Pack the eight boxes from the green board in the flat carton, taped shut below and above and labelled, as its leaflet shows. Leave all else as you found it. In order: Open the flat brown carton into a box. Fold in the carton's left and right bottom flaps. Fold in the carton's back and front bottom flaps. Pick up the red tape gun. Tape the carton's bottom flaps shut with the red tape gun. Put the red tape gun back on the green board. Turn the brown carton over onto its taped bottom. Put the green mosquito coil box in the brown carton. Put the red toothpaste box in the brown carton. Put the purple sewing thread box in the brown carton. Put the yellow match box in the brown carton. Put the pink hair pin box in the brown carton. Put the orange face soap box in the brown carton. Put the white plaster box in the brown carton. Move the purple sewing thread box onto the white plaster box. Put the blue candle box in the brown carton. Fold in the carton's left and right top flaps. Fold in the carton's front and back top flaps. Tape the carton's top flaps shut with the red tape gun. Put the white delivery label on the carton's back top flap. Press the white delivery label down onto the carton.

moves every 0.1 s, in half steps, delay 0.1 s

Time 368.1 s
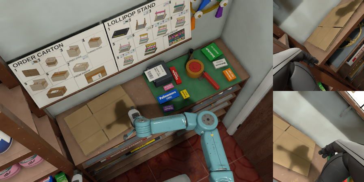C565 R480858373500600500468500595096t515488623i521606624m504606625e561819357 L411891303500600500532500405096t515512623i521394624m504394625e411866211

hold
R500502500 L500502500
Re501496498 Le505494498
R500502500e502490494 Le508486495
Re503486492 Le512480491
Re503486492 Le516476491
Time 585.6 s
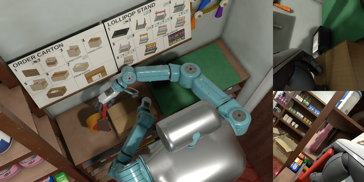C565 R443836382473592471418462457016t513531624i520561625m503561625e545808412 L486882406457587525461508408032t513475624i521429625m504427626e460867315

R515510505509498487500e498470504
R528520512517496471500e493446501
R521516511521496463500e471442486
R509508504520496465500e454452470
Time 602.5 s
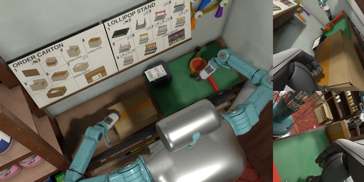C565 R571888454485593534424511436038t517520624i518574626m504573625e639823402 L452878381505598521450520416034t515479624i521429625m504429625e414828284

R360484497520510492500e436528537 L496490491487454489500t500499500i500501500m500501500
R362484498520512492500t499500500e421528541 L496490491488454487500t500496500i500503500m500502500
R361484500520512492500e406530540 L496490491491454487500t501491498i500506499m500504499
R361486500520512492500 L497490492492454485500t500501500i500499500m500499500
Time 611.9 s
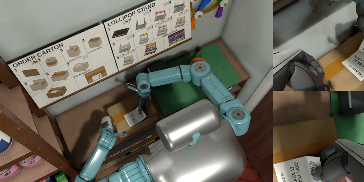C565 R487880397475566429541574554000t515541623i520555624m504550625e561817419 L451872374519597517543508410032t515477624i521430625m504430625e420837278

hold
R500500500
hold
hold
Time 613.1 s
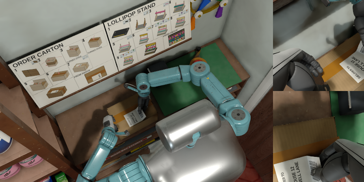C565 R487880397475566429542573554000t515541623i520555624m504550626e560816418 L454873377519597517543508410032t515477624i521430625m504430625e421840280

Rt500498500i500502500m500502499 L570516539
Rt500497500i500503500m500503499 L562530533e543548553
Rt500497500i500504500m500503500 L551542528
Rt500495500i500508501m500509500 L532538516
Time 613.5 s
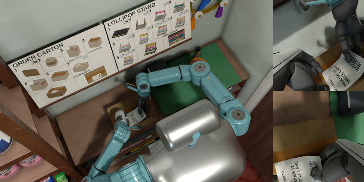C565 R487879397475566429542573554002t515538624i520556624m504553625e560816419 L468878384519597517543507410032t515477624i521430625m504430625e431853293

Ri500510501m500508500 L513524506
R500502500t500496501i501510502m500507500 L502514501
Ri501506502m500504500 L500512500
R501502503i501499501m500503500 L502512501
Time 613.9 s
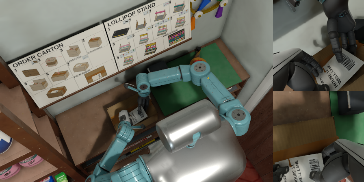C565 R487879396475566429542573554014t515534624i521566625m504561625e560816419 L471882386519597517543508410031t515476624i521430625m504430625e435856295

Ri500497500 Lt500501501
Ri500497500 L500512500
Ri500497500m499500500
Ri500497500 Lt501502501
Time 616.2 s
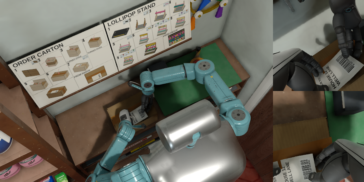C565 R492879399475566430542573554018t515531625i521563626m504564625e567816421 L472882387519597517543507410031t513476624i521430625m504430625e436857297

R558462518512500495500t500487500i500513500m500513500 L536512518500500500500t505504501
R563456525518500491500t500483500i500517500m500516500 L536512518
R567454527523500489500t500482500i500518500m500518500 L538512517t506503501
R570452526525500490500t500485500i500514500m500514500 L538514517
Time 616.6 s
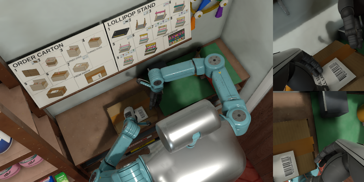C565 R505871402476573436544567560042t515519625i521575626m504576625e577809425 L478882391519597517543507410032t512477624i521430625m504430625e441861303

R570452526523500489500 L538512519t506503502
R566452524523500489500 L532512516
R562456524522500491500 L529512514t505503501
R552464522515500492500e534464499 L524514510
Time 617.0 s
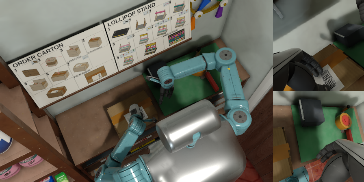C565 R519863407481584449548554570069t515505625i521589626m504589625e588800427 L485882394519597517543507410032t515477625i521430625m504430625e447863308

R539474515509500496500 L519514507t505504500i500498500m500498500
R521488508 L511514505t504509500i500495500m500495500
R507498504501500498500 L507512504
R499500502 L504504500t503509500
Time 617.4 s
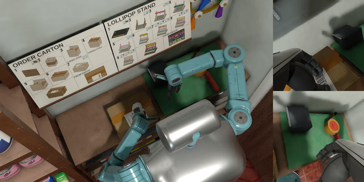C565 R529856411484589458550544575070t515504625i521589626m504589625e595794427 L489882396519597517543507410035t516478624i521428625m504428625e450864311

L496490494t503509501i500498501m500498500
L465468480502502501500t501514500i500493500m500493500e462482486
L428450466502506501500t497511500i500488500m500488500
L402462460500510500500i500487500m500487500
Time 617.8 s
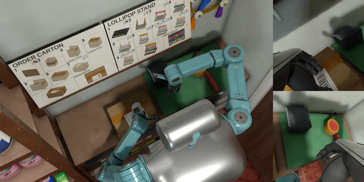C565 R529856412485589458550544575070t515504625i521589626m504589625e594794427 L488880396519597516543507410047t519487625i521424626m504424625e447863310

L394482458500514500500t497503500
L390492456500516500500t498501500
L390494456501518498500m500499500
L390496456501518498500
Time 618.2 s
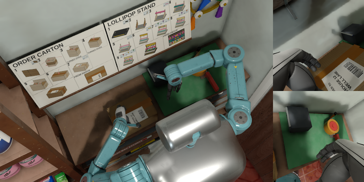C565 R529856412485589458550544575070t515504625i521589626m504589625e594794427 L465873386520597515533508406070t516496625i521411626m504411626e429851294

L388496455500516500500
L388496455500516500500
L397494460500514500500
L434494476500508500500
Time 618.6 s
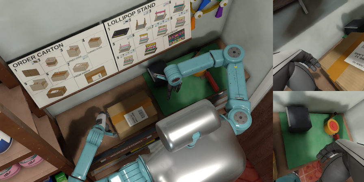C565 R529856412485589458550544575070t515504625i521589626m504589625e594794427 L441873376522597512521508403070t515496625i521411626m504411626e416828275

hold
hold
hold
hold
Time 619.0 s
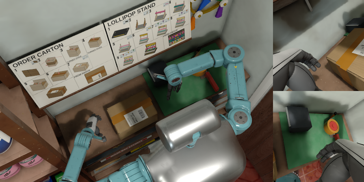C565 R529856412485589458550544575070t515504625i521589626m504589625e594794427 L433872373523597512517508402070t515496625i521411626m504411626e414818272

hold
L500500500
hold
hold
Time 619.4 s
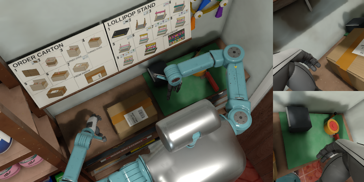C565 R529856412485589458550544575070t515504625i521589626m504589625e594794427 L433872373523597512517508402070t515496625i521411626m504411626e414819272

hold
hold
hold
hold
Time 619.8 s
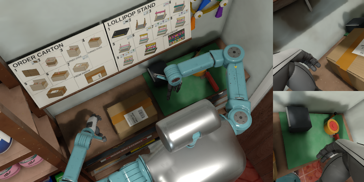C565 R529856412485589458550544575070t515504625i521589626m504589625e594794427 L433872373523597512517508402070t515496625i521411626m504411626e414818272

done
